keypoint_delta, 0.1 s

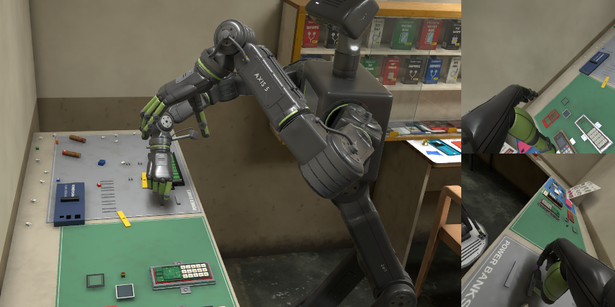R -136 815 1391, -1 100 0, 15 0 -99, 1, tips 17 34 106, 18 57 108, 7 43 65, -10 41 57, -21 41 52. L -78 429 1001, 0 100 0, 100 0 7, 96, tips 15 12 123, 21 -106 124, 4 -106 125, -13 -107 122, -28 -104 102. Base. Camera 840, 3 43 90, 100 -7 0

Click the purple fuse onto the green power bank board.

R500468500501500495500500504t500505498i501494497m500501498r500500500l500500500 L500500500 B500500500
